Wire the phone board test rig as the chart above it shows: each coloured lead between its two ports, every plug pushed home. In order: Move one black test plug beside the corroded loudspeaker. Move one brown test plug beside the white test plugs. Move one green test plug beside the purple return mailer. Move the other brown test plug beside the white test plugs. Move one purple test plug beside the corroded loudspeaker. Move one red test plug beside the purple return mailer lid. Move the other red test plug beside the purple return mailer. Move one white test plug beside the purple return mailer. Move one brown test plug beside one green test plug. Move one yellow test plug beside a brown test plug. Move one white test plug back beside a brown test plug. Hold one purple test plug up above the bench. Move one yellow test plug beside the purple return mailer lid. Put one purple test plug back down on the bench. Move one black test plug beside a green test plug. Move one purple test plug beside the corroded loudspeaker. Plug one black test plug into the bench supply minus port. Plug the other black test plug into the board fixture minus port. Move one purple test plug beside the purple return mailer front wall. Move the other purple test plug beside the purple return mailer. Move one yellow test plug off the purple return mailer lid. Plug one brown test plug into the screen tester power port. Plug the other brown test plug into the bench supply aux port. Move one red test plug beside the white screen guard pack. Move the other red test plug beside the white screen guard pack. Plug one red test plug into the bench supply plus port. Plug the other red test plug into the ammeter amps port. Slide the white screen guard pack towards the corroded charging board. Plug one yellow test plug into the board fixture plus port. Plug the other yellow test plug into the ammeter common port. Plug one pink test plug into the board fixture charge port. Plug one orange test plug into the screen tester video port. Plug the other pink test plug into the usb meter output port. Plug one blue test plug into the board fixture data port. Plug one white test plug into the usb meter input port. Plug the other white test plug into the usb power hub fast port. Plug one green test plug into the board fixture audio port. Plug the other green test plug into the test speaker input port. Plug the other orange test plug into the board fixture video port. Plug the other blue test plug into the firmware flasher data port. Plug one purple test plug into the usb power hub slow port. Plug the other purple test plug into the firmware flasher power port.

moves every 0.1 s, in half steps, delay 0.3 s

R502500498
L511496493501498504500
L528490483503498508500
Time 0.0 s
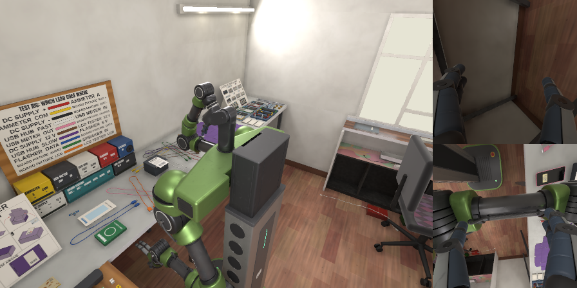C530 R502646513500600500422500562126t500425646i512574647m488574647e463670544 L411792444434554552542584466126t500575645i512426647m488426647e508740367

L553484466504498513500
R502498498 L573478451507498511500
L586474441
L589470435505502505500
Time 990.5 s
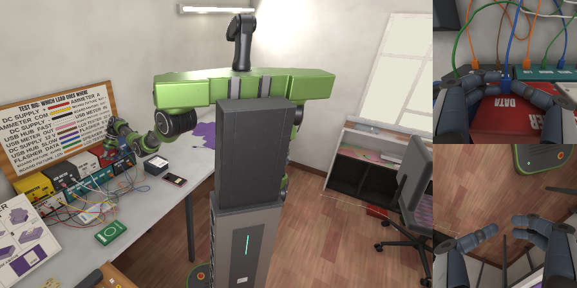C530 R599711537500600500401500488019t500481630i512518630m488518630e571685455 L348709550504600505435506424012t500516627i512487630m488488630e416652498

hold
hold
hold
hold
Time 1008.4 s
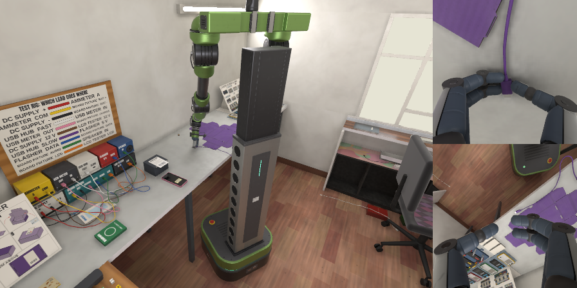C530 R594670674500600500407500463019t500481630i512518630m488518630e587644588 L463744646497600504491504400010t500517625i512491628m488490629e479634594

R473566519500530502500 L500488498
R464590526502542502500 L500482498
R456612531502554502500 L500478498
R451626534504560502500 L501478496t500497500i500502500m500505498
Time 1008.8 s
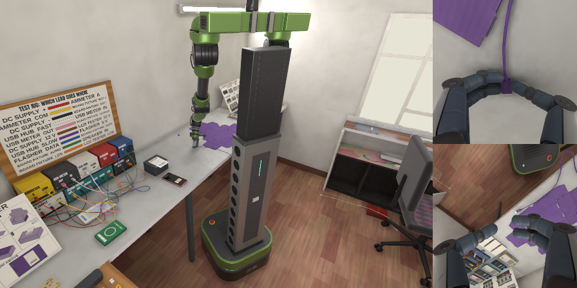C530 R593673675500600500405500468022t500480630i512519630m488519630e587644588 L463743645497600504491504400010t500517626i512490629m488489630e479635593

R449634536502564502500
R447638538504566502500
R447638539504566502500 Lt500496499
R447638538504566502500
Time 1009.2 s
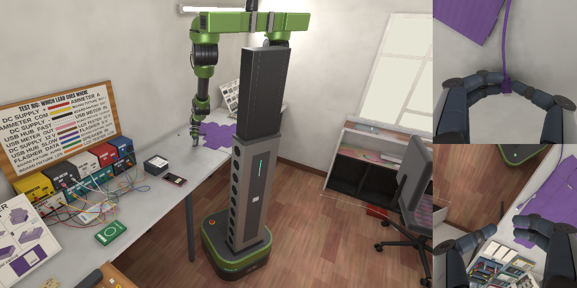C530 R585692681498600501400498497023t500479630i512519630m488520630e587645594 L463740645497600504491504400011t500517628i512490629m488489630e480637590

R449628534504562502500
R456616529504554501500
R467592522502542500500 L501498496
R478568513502528500500
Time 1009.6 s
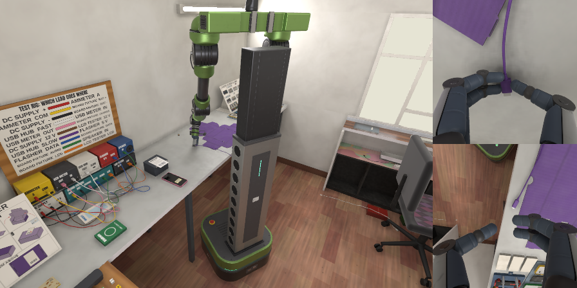C530 R577715688498600503406497533023t500479630i512519630m488520630e584645607 L463740646497600504491504400011t500517628i512490630m488489631e480637589

R487540506502516502500
hold
hold
hold
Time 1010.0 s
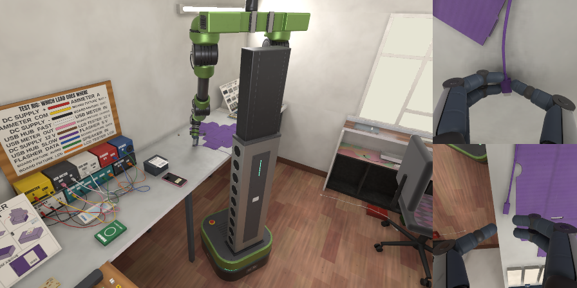C530 R571730692499600504416497554023t500479630i512519630m488520630e580643620 L463740645497600504491504400011t500517628i512490630m488489631e480637588

R500498500500500500500
hold
hold
R500498498
hold
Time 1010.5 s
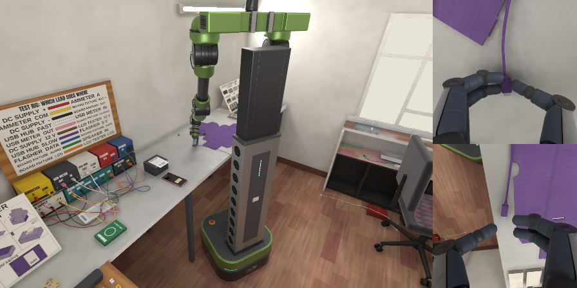C530 R571731692498600505417496556023t500479630i512519630m488520630e580643621 L463740645497600504491504400011t500517628i512490630m488489631e480637588

hold
R499506494500506500500
R495514491500514500500
R494526487500526500500
R492534485500532500500
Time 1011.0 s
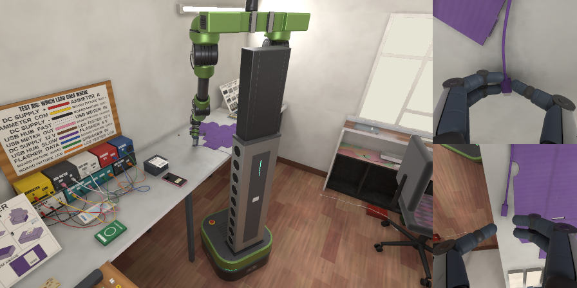C530 R571731692498600505417496556023t500479630i512519630m488520630e580643622 L463740645497600504491504400011t500517628i512490630m488489631e480637589

R492542485500530500500
R494544487500524500500
R495540491
R499534494
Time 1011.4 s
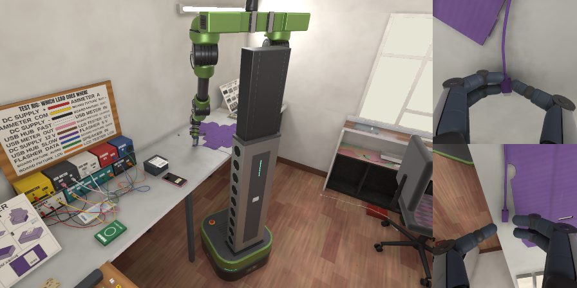C530 R570736690499600505425496566023t500479630i512519630m488520630e579643623 L463740645497600504491504400011t500517628i512490630m488489631e480637589

R499528496
R500522498
R500516498
Ri500500501
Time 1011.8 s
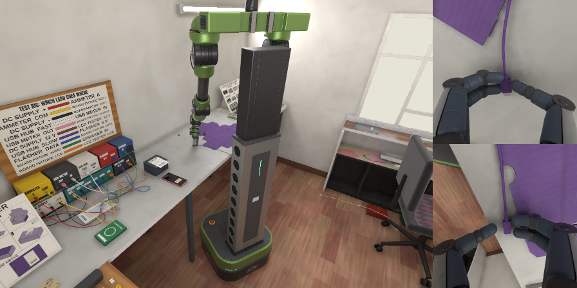C530 R569742689500600505431496572023t500479630i512519630m488520630e578642627 L463740645497600504491504400011t500517628i512490630m488489631e480637589

hold
Rt500499502i500500502
Rt500499503
Ri500500503
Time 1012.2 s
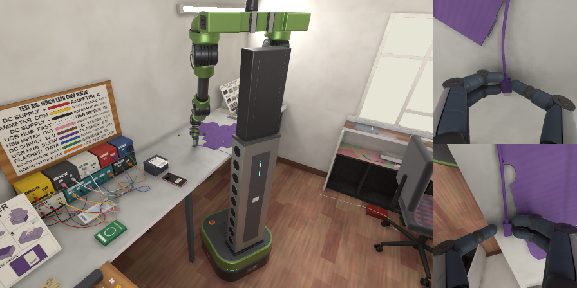C530 R569743689500600505431496572022t500480628i512520629m488520630e578641629 L463740645497600505491504400011t500517628i512490630m488489631e480637589

Rt500503502i500497502m500495500
hold
Ri500496501
Rt500503501i500496501m500495500
Rt500503501m500495500
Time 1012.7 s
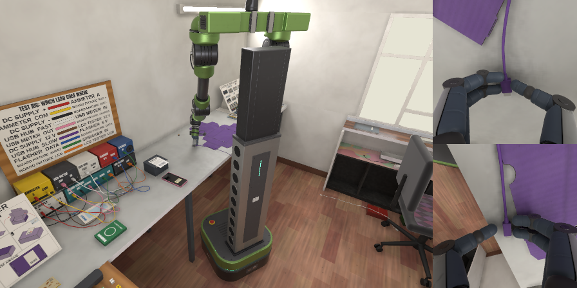C530 R569743689499600504431496572020t500481628i512519629m488518630e578641629 L463740645497600505491504400011t500517628i512490630m488489631e480637589

Ri500501501m500495500
Rt500503502i500502502m500495500
Rt500499501i500500501m500499499
Rt500502500i500497501m500497498
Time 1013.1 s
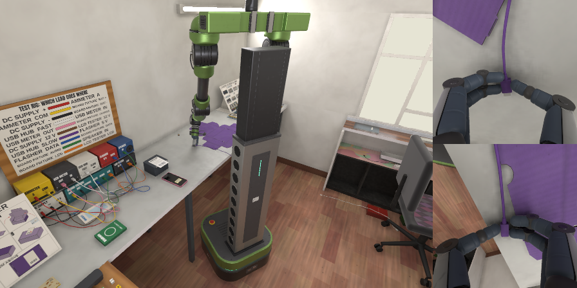C530 R568743690499600505431496572012t500485628i512516629m488513631e578641629 L463740645497600504491504400011t500517628i512490630m488489631e480637589

Rt500504498i500495500m500495497
Rt500505498i500495500m500495497
Ri500495500m500495497
Rm500494497
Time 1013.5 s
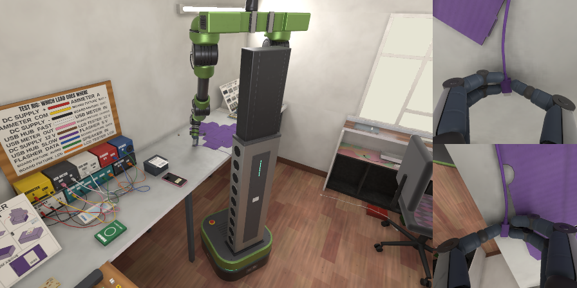C530 R569743689499600505431496572011t500486627i512517628m488511630e578641629 L463740645497600505491504400011t500517628i512490630m488489631e480637589

hold
hold
R503504494
R503498494
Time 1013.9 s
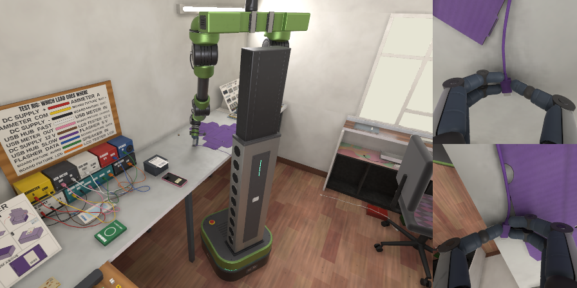C530 R568744690499600505431496572007t500489626i512514627m488511630e578641629 L463740645497600504491504400011t500517628i512490630m488489631e480637589

R503494494
R503490494
R502484496t500504498i500497500
R501480496t500505498
R500484498
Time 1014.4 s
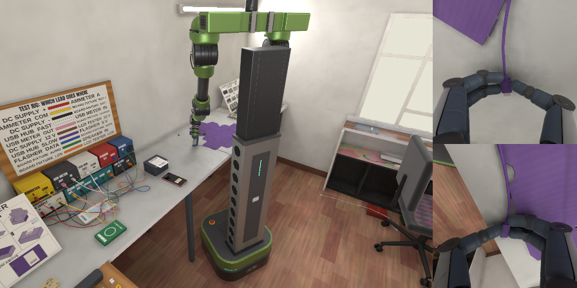C530 R569743689499600505431496572007t500488627i512513628m488511630e578641629 L463740645497600504491504400011t500517628i512490630m488489631e480637589

Ri500497499m500493497
hold
R500498498
hold
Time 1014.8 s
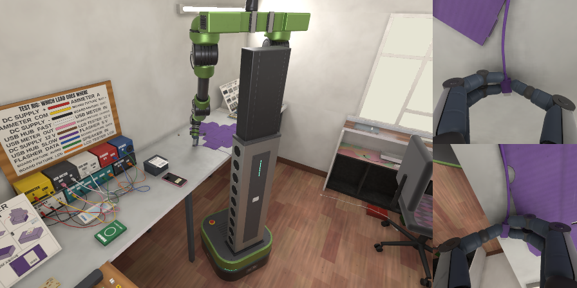C530 R569741689500600505431496572006t500488627i512513629m488511630e578642627 L463740645497600504491504400011t500517628i512490630m488489631e481637588

hold
R499488496504500501500 L497478494504510499500
R499474496506498501500 L492456485508518497500
R491456493508496499500 L480428471508526497500
R481438491508492499500 L467408457508528499500t500495498i500503499m500506497
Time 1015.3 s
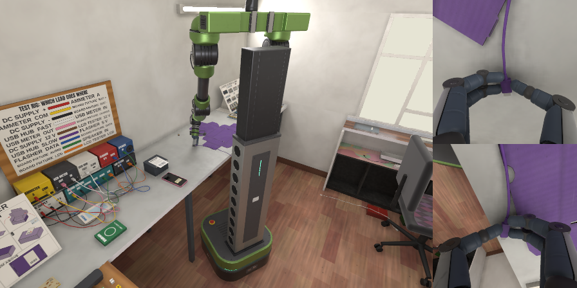C530 R569741689500600505431496572006t500488627i512513629m488511631e578642627 L463740645497600504491504400011t500517628i512490630m488489631e480637588

R458418497512488500500 L455392442506534501500t500495497i500504498m500507497
R437402504516480500500 L447386429506538503500t500494497i500505498
R415392505520474503500 L442384418503544504500m500508496
R399388501524468505500 L439384409503548506500t500494497
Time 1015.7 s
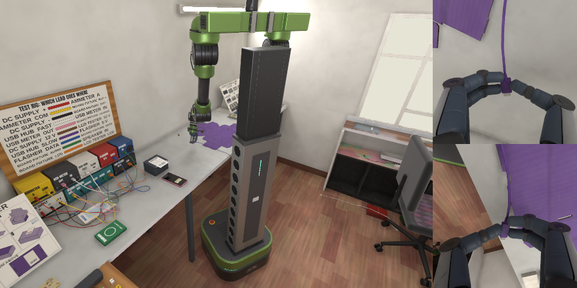C530 R567733688500600509429493570006t500488627i512512629m488511631e580643621 L460728641500600509478509403010t500517628i512490630m488489631e482642576

R387388498527464508500 L440382404497550506500
R382390495529462510500 L441382398493550505500
R380390495531460512500 L443380396489550505500
R380392495530462514500 L443382396488550502500
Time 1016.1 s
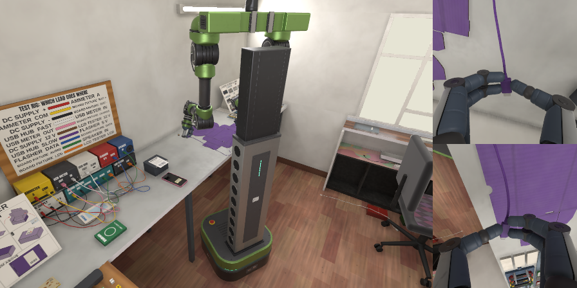C530 R553716690496598520420485558006t500488627i512512629m488511631e580644614 L451710629501599512455511412010t500517628i512491630m488489631e485645558

R382392493530462516500 L444382402488548502500
R382392495528464518500 L445384408487546504500
R382392495526466519500 L448392417489544507500
R381392497526468519500 L451402425491540507500
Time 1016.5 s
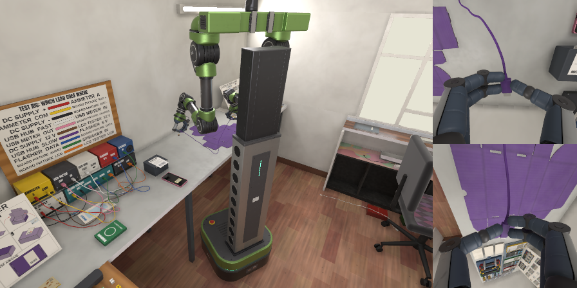C530 R536701689486594533412474539006t500488627i512512629m488511631e580645609 L442693614502600508434507425010t500517628i512491630m488489631e490645546

R390398496524470519500 L460422436493534505500
R400408497520474519500 L470440450496526503500
R420424498516478516500 L482462467498516502500
R442444499510484513500 Lt500496498i500503498m500506497
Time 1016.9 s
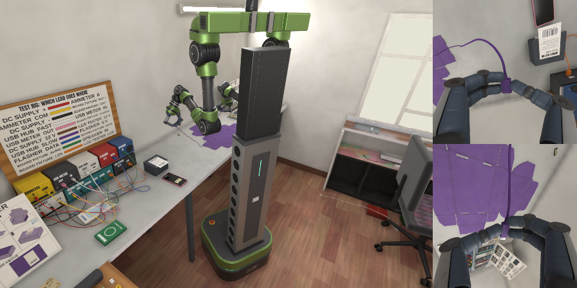C530 R516683689470586542409461516006t500488627i512512629m488511631e578645610 L434675601501600502418502443010t500517628i512491630m488489631e494644541

R466466500507490509500
R484484498
hold
hold
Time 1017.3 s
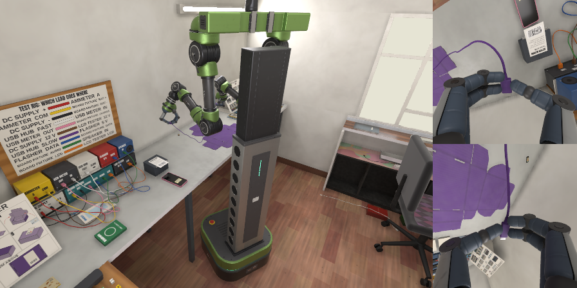C530 R500669689456578546413451499006t500488627i512512629m488511631e574644612 L429668594500600501412500453010t500517628i512491630m488489631e496644541

hold
hold
hold
hold
